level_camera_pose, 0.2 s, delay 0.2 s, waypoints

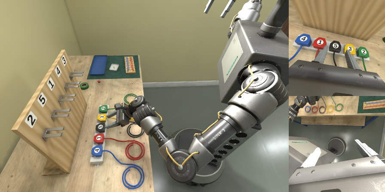R 374 223 825, -35 90 -26, -38 12 92, 110. L -167 639 417, -82 57 -7, -9 0 100, 55. Camera 739, 2 72 69, 100 -3 0
R593556456465590474462512592110 L458660354418557493491500600055

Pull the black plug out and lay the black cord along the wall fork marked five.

L451669353418557493491500600055
